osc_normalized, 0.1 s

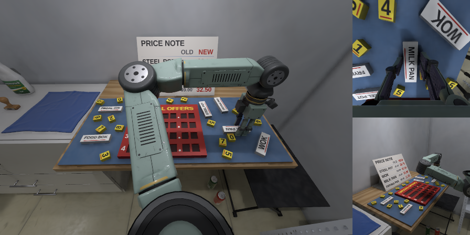R 607 -230 37, 0 0 -100, -100 -8 0, 42. Base. Head 4 46. Camera 236 6 459, 69 5 -72, 8 -100 0

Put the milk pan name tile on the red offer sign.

[0.000, 0.000, 0.000, 0.000, 0.000, 0.000, 0.97, 0.000, 0.000, 0.000, 0.000, 0.000]
